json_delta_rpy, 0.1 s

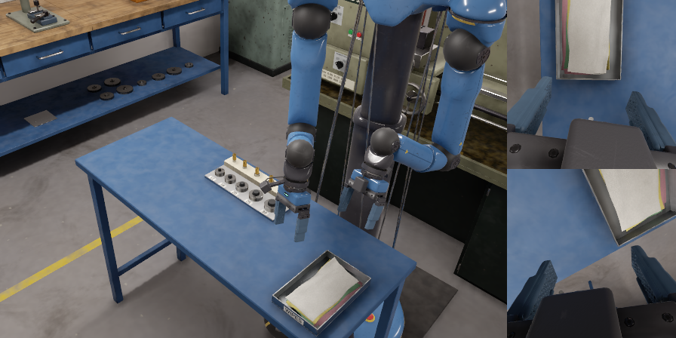R 504 -93 169, 26 4 -97, 57 80 18, 94. L 403 65 201, 39 -10 -91, -47 -88 -10, 94. Base. Camera 1496 243 1141, -73 -33 -59, -43 90 3

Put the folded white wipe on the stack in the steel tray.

{"right": {"position": {"x": -14.6, "y": -9.8, "z": 4.6}, "rotation": {"roll": 1.1, "pitch": -1.5, "yaw": -2.9}}, "left": {"position": {"x": -1.2, "y": 1.1, "z": 1.9}, "rotation": {"roll": -0.1, "pitch": -0.4, "yaw": -0.3}}}
